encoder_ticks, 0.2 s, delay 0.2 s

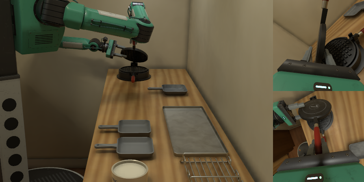R joints 75 14 -71 83 -103 85 14, 649 48 254, 7 30 -95, 77 -63 -13, 20. L joints 29 48 -47 98 -141 10 -41, 695 216 153, 80 -55 -23, -48 -38 -79, 44. Torso joints 718. Base. Camera -450 -1720 617, 51 80 -31, 85 -53 1
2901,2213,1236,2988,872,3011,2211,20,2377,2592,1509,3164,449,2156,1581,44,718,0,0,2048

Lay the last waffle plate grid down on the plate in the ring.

2856,2269,1234,3066,825,2938,2202,0,2245,2699,1606,3286,449,2140,1602,44,718,0,0,2048
